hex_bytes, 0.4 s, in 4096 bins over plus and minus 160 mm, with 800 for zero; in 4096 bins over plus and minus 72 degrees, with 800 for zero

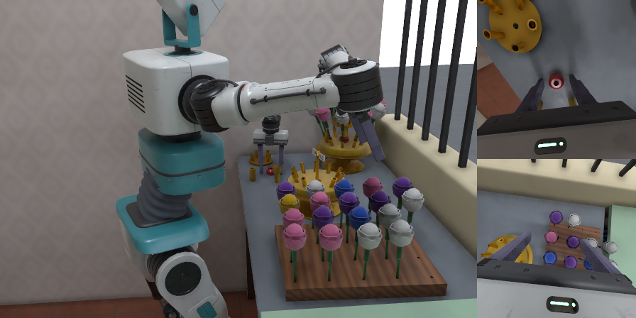R 343 415 1124, 42 91 1, 2 0 -100, 128. L 107 687 1619, 0 100 0, 98 0 -22, 66. Base. Camera 704, -1 36 93, 100 3 0

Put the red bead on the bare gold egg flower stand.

800800800800800800000800800800800800800CA9800800800
